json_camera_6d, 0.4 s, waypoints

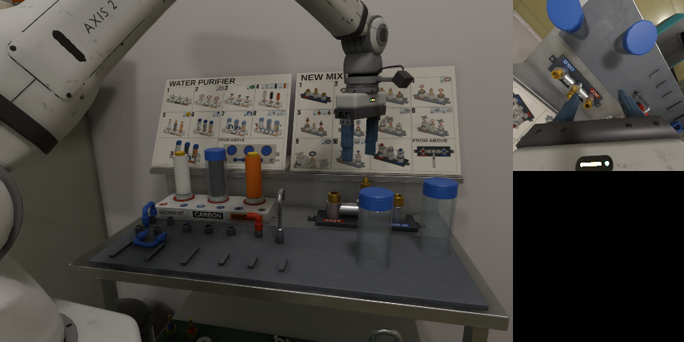R 214 -39 702, 3 97 25, -76 19 -62, 72. Camera 343, -4 -97 -25
{"arm": {"position": [0.214, -0.039, 0.702], "rotation": [0.649, 0.171, -0.742, -0.760, 0.189, -0.622], "gripper": 0.072}}

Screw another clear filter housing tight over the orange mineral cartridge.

{"arm": {"position": [0.343, -0.004, 0.626], "rotation": [0.817, 0.113, -0.566, -0.575, 0.227, -0.786], "gripper": 0.072}}
